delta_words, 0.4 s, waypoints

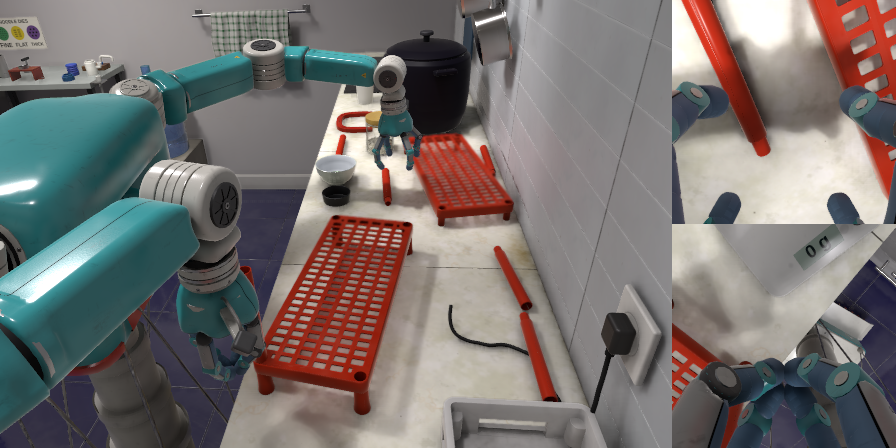R -142 426 399, 0 100 1, -96 0 27, 4, tips 0 -9 124, 9 0 123, 0 9 124, -9 0 124. L 127 525 1143, 11 99 2, 91 -11 40, 84, tips 0 49 123, 48 0 123, 0 -48 123, -49 0 123. Base. Camera 637, -3 53 85, 100 6 0

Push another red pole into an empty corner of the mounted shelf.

R close 1t500501500i499500500m500499499r501500499 L left 20 down 7 away 38 tipnear 2 ccw 16 tipleft 5 open 1t500500500i500500500m500499500r500500500 B500500500
